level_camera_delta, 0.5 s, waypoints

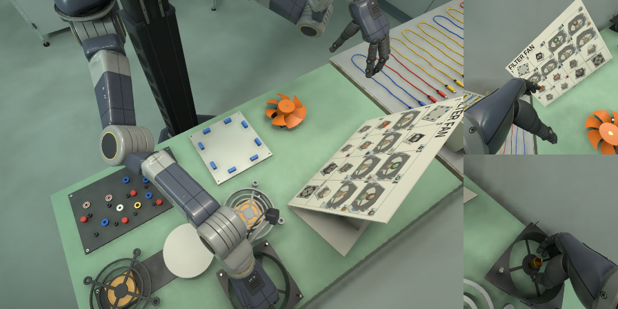R 61 647 -2, 0 100 0, 59 0 -81, 40, tips 15 19 124, 24 74 125, 6 74 125, -10 40 66, -21 39 60. L 309 439 509, 0 100 0, -65 0 76, 96, tips 15 12 123, 21 -106 124, 4 -106 125, -13 -107 122, -28 -104 102. Base. Camera 680, 0 88 47, 100 0 0

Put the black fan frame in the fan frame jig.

R500510501501500500490t500505500i500495500m500495500r500500500l500501500 L500500500 B500500500
